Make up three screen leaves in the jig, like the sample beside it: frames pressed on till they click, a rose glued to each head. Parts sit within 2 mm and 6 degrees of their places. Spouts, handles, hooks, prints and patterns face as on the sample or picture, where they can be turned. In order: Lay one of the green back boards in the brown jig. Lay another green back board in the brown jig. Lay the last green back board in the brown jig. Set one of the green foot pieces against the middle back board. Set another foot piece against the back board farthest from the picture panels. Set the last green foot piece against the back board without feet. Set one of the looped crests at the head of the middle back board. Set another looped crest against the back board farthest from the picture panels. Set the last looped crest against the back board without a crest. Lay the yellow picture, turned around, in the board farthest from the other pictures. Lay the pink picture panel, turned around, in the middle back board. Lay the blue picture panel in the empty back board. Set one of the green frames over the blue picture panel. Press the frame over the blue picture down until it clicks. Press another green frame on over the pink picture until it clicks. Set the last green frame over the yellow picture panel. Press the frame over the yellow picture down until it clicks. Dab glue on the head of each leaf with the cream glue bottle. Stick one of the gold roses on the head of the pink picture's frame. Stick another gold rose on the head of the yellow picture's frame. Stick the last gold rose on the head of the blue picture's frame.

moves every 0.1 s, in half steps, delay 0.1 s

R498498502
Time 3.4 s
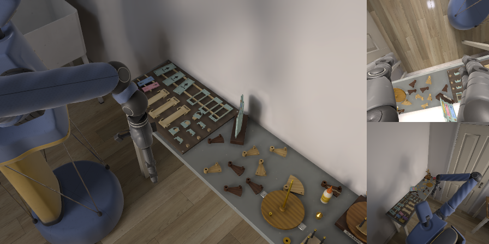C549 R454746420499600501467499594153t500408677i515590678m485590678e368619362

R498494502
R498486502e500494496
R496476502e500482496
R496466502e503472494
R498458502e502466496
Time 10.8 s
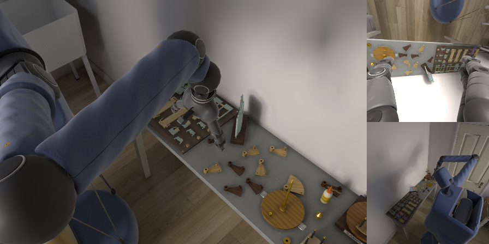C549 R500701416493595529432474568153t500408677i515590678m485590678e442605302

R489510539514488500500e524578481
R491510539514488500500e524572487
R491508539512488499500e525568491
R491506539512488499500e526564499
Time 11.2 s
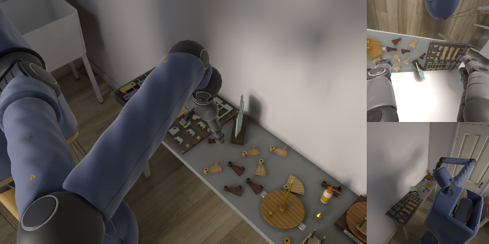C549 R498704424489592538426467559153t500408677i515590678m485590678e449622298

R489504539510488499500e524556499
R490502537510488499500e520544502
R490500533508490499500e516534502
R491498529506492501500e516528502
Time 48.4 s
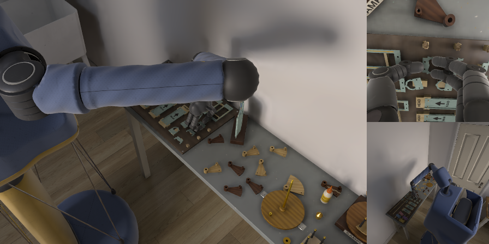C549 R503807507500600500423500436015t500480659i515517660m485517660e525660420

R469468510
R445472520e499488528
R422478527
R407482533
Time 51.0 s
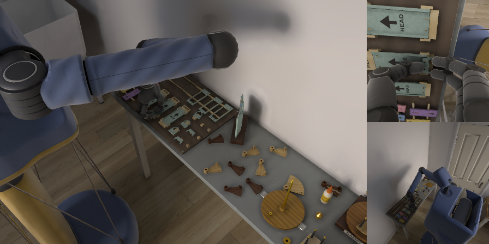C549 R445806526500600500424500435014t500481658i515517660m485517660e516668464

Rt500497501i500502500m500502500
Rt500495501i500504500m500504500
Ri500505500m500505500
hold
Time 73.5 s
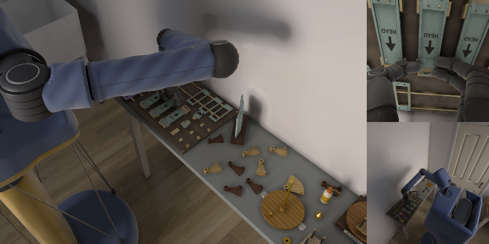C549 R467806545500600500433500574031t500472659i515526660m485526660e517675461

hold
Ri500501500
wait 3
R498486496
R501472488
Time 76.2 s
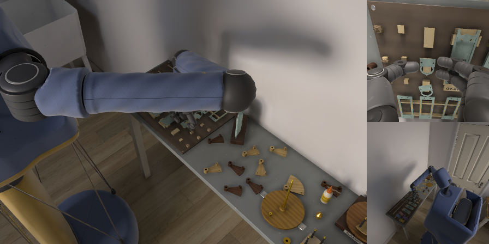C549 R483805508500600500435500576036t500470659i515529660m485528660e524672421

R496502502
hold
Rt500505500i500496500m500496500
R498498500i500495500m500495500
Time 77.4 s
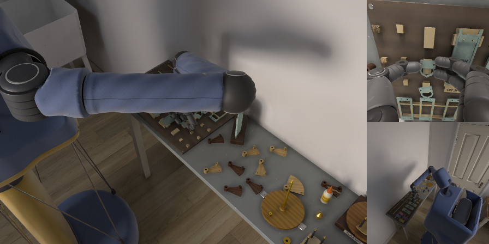C549 R483806508500600500435500576028t500473659i515524660m485524660e524672421

R493476545t500504498i500497499e499488540
R490484565e497490562
R489490575
R490498571
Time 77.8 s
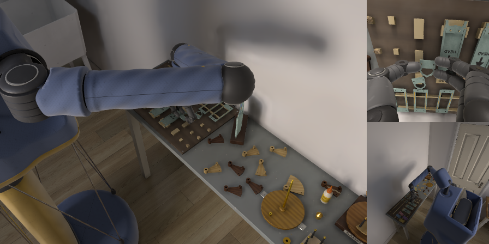C549 R482802515500600500435500576028t500473659i515523660m485523660e524670429

R489506559
R492512535
R496514518
R497508506
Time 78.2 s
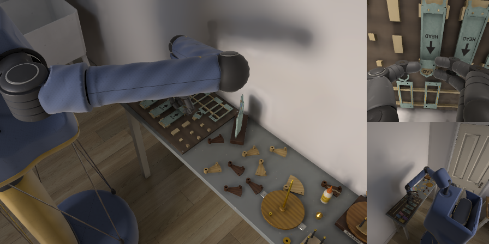C549 R480803529500600500435500576028t500473659i515523660m485523660e522672441

R498502502
hold
hold
R496500500500498500500
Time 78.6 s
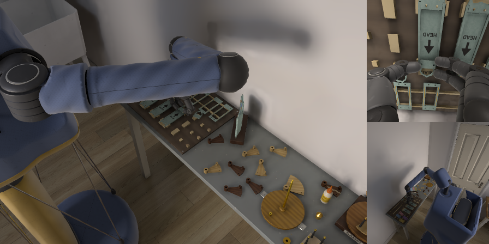C549 R480805530500600500435500576028t500473659i515523660m485523660e522673442

R496502502500496500500
R496504502
Rt500503499i500498499
Rt500501500i500499500m500499500
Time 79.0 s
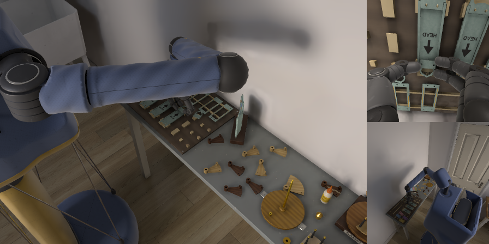C549 R480806530500600500434500575028t500473659i515523660m485523660e522674442

Rt500499500i500501500m500501500
Rt500498500i500503500m500503500
Rt500496500i500504500m500504500
R498498500i500505500m500505500
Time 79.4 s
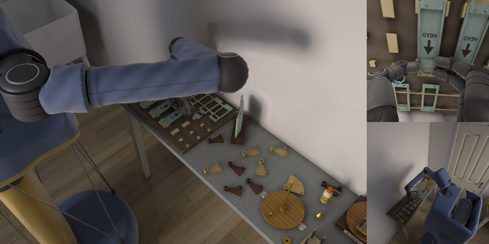C549 R480806530500600500434500575030t500472659i515525660m485525660e522674442

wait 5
Rt500501500
hold
hold
hold
R502484498500498500500
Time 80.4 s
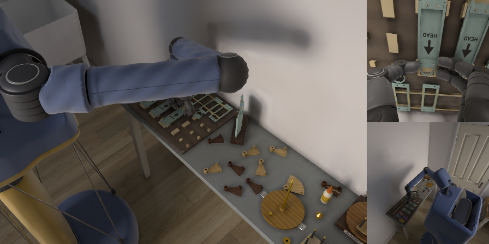C549 R480806530500600500434500575036t500470659i515529660m485529660e522674442

R511470493500494500500i500499500m500499500
R534470482500486500500e508468469
R556478472498478500500
R566488468498474500500
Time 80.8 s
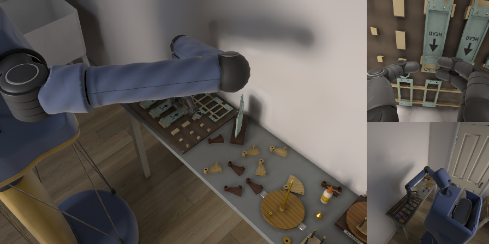C549 R484802528500600500430500572036t500470659i515528660m485528660e523670439

R564496469500476500500
R543508479500482500500
R522514488500490500500
R507510495
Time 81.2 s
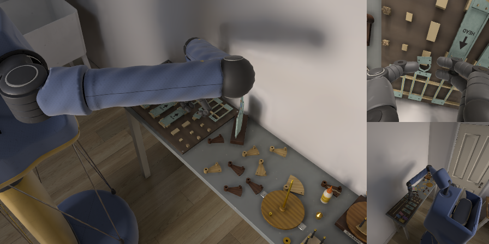C549 R497801522500600500419500558035t500470659i515528660m485528660e524667430

R500502498
hold
hold
R498506500
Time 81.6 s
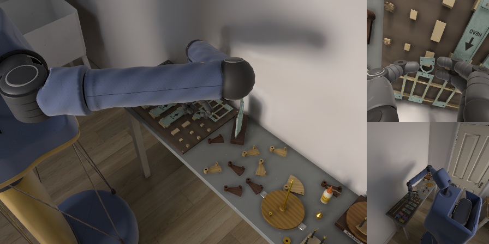C549 R498803521500600500418500557035t500470659i515528660m485528660e524667429

R498514500
R498514502
R498508502
R498504502
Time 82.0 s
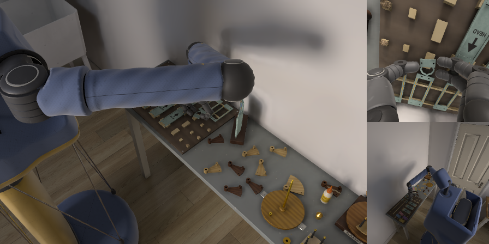C549 R498806521500600500418500557035t500470659i515528660m485528660e524669429

R498502500
hold
hold
Rt500504500i500496500m500495500
Rt500505500i500495500
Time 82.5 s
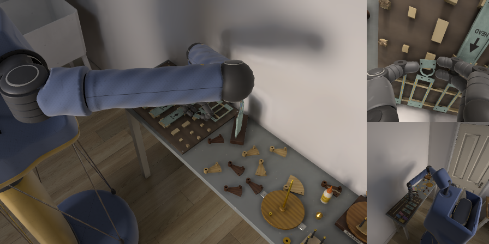C549 R498807521500600500418500557035t500470659i515528660m485528660e524670429

Ri500495500m500495500
Rt500503500i500495500m500495500
Rt500499499i500499499m500499499
Rt500501498i500498499m500498499
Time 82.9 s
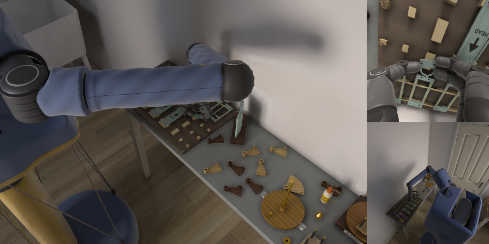C549 R498807521500600500418500557028t500474660i515524661m485524661e524670429

R496496502t500502497m500498498
R496486504t500504498i500497499m500497499
R491474505e499486506
R476470517500504500500e497486522
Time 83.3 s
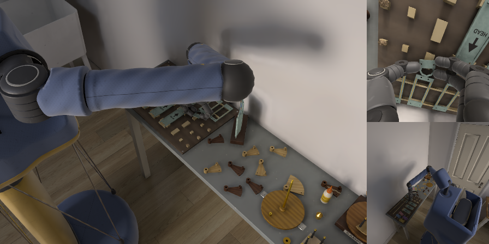C549 R498806522500600500418500557028t500473658i515523660m485523660e524670429

R458472535500506500500e495494540
R440480551498508500500e493500558
R430482562500512500500e487506575
R424486567500514500500e485510579
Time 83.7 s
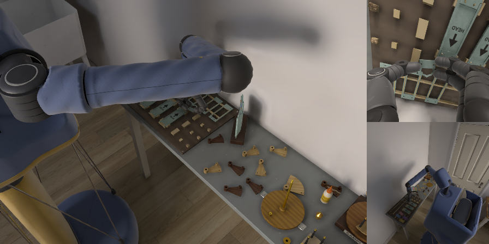C549 R490801528500600500421500561028t500473659i515523660m485523660e523667438

R422492567500512500500e483512578
R422498565500512500500
R422496567500512498500
R422502567500512500500
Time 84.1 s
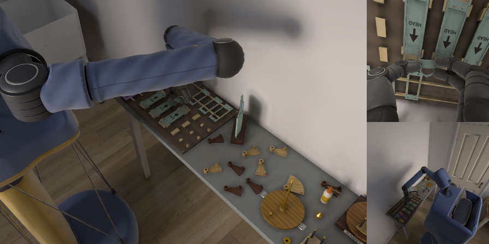C549 R476799541500600500426500567028t500473659i515523660m485523660e519669456

R424508563502512500500e468524579
R435512555502510500500e470522569
R446514544500508500500e473520557
R464518528500506500500e482524534
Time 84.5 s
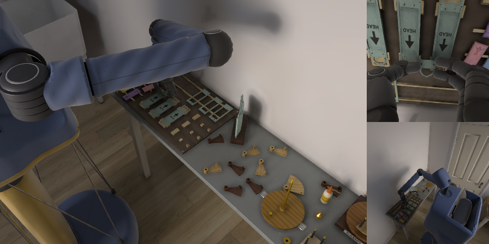C549 R458801556500600500433500574028t500473659i515523660m485523660e512673473

R482520514
R494512503
R496502500
hold
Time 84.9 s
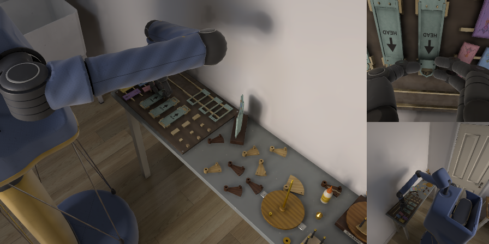C549 R454805560500600499435501576028t500473659i515523660m485523660e509677479

hold
R496500504
R496502504
R498504502
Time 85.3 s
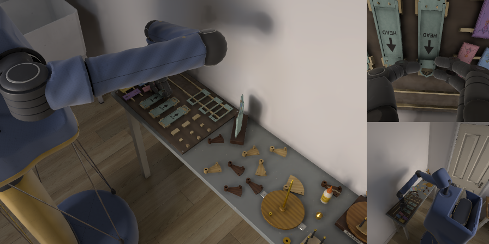C549 R453805560500600500435500576028t500473659i515523660m485523660e509677479

Rt500503499i500498499m500498499
R498500500t500501500i500499500m500499500
Rt500499500i500501500m500501500
Rt500498500i500502500m500502500
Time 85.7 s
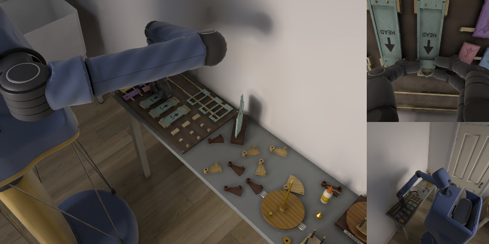C549 R454806560500600500435500576028t500473659i515523660m485523660e509678479

Rt500496500i500504500m500504500
Ri500505500m500505500
Rt500498500
hold
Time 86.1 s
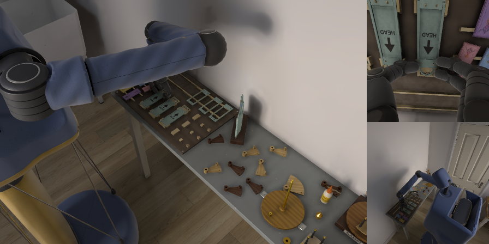C549 R453806560500600500435500576034t500470659i515526660m485526660e509678479

hold
hold
Rt500501500
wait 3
R494486501
R487474505i500499500
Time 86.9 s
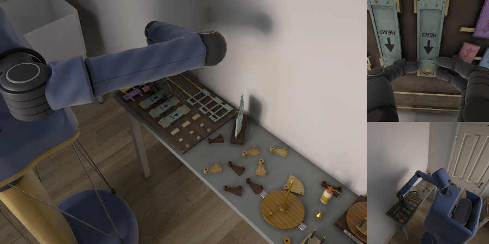C549 R454806560500600500435500576036t500470659i515529660m485528660e509678479

R468470512
R448472518500498500500e484486534
R426478526e468456565
R414484532e459462576
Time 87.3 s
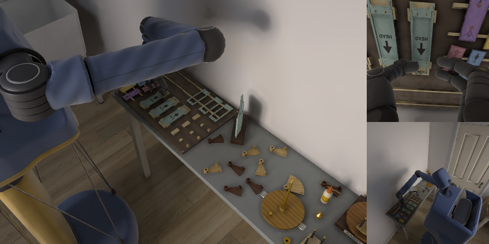C549 R447801563500600500435500576036t500470659i515528660m485528660e507675483

R407490535500498500500e455492571
R408496531500498500500e456510563
R410500532
R414502532
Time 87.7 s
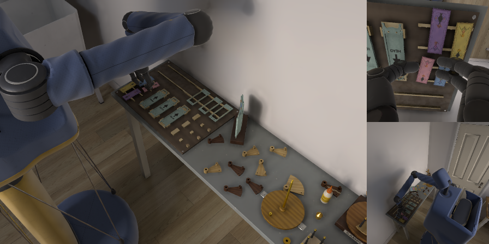C549 R429799569500600500434500575036t500470659i515528660m485528660e498671499

R424508527500498500500
R439512523
R458516513
R477516505
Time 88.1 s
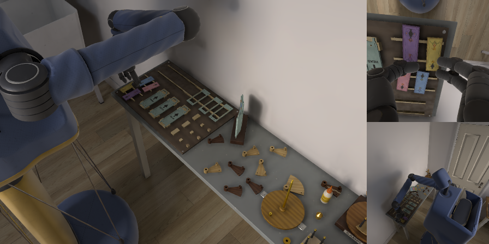C549 R414800575500600499433501574036t500470659i515528660m485528660e488675511

R492510503
hold
hold
hold
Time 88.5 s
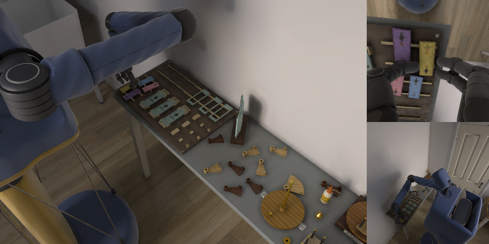C549 R410803576500600500433501574036t500470659i515528660m485528660e486677512

hold
hold
R500500498
hold
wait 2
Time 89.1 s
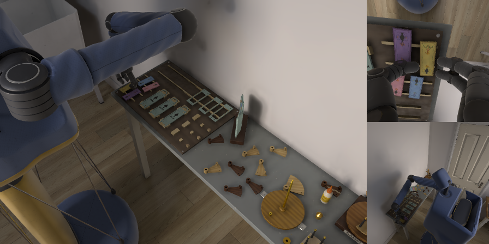C549 R410803576500600500433500574036t500470659i515528660m485528660e486677512

R498506500
R498514498
R498514498
R498510500
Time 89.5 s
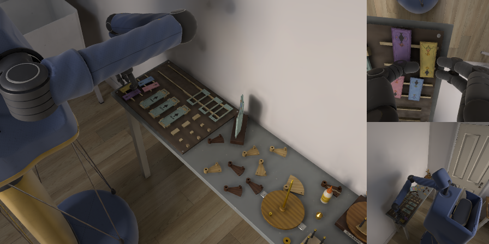C549 R410805576500600500433500574036t500470659i515528660m485528660e486679512

R498506500
R498504500t500504500i500496500m500496500
Rt500505500i500495500m500495500
Ri500495500m500495500
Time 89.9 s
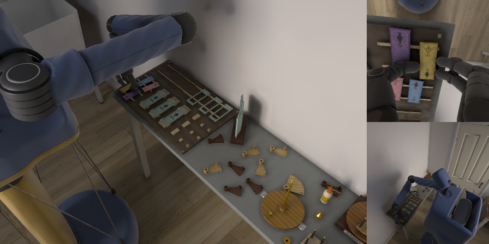C549 R410807576500600500433500574033t500472659i515526660m485527660e486680512

Rt500503500i500495500m500498500
Rt500499499i500499499m500498499
Rt500501498i500498498m500497498
R498498498e502496498
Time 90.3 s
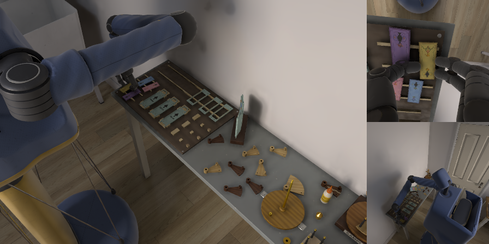C549 R410807576500600500433500574029t500473659i515524660m485525661e486680512

R500486498500496500500t500503499i500498500m500496499e502486500
R505474495500492500500e511478491
R514472484500476500500e518474484
R525478473500458500500e525466477
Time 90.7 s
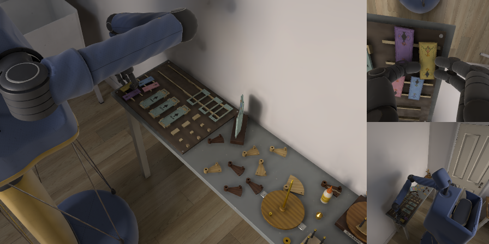C549 R411804575500600500430500571028t500474658i515523660m485524660e487677512

R535482464500444500500
R541484459498434500500
R543488457498430500500
R542490455498430500500
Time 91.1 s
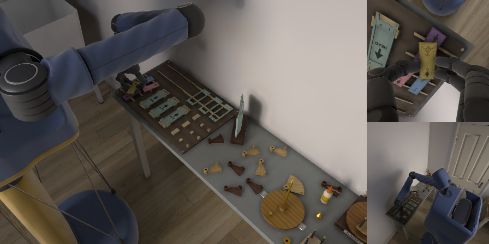C549 R418801568500600500408500540028t500474658i515523660m485524660e493669505

R543490457498430500500e531460461
R544494455498430500500e527458463
R543494457498430500500t500503499i500497499m500497499
R544496455498428500500
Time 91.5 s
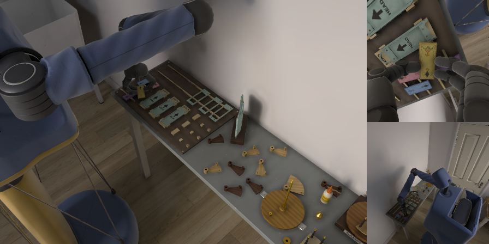C549 R429799557500600500402500482028t500474658i515523660m485524660e499660497

R543496457498428500500
R543496457498430500500e523470458
R544496455498430500500e523464456
R542496455498430500500e524466454
